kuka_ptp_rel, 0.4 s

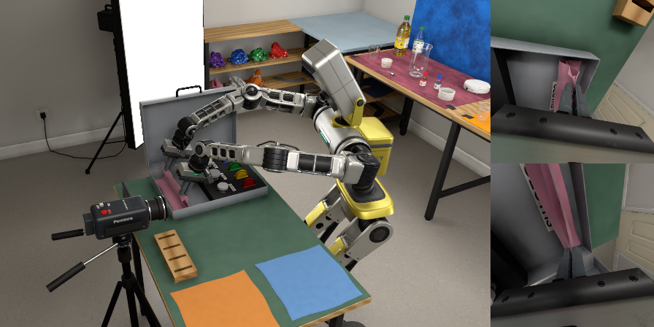R joints 101 14 -125 47 -76 56 -72, 684 -183 80, 41 -6 -91, 89 26 38, 3. L joints 101 -2 -118 51 -80 58 159, 633 -9 80, 40 -6 -91, 89 27 37, 5. Torso joints 312. Base. Camera 681 1432 1130, -16 -83 -54, -98 17 3

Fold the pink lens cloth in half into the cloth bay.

R: PTP_REL {A1 -0.78, A2 1.08, A3 -0.52, A4 2.32, A5 0.92, A6 3.30, A7 -0.38}
R: GRIP(0.0)
L: PTP_REL {A1 -1.05, A2 0.27, A3 -0.63, A4 1.90, A5 4.35, A6 0.39, A7 0.04}
L: GRIP(6.6)
